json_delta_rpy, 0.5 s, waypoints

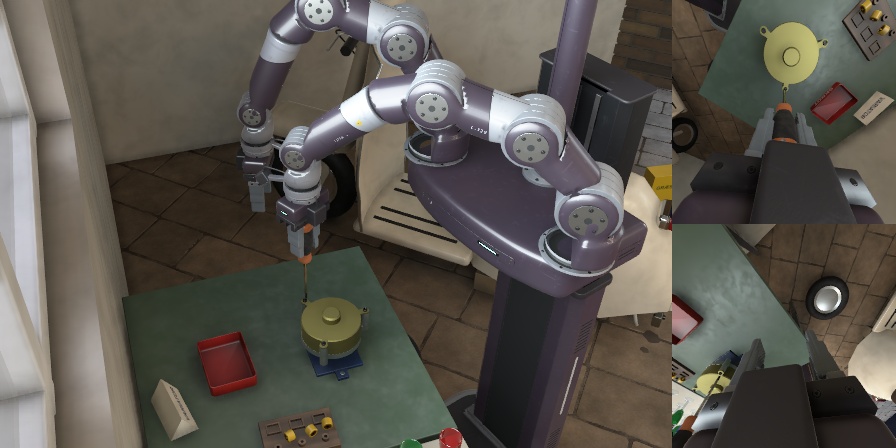R 341 -431 202, 0 0 -100, -66 -75 0, 60. L 379 -193 251, -1 0 -100, 97 23 0, 30. Base. Camera 979 790 1246, -44 -64 -63, -83 56 0

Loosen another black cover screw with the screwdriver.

{"right": {"position": {"x": 0.3, "y": 0.3, "z": -0.1}}, "left": {"position": {"x": 1.1, "y": 1.7, "z": 0.0}, "rotation": {"roll": 0.0, "pitch": -0.4, "yaw": -64.4}, "grip": 0.22}, "base": {"forward": 0.3, "left": 0.5, "turn_left": 0.1}}
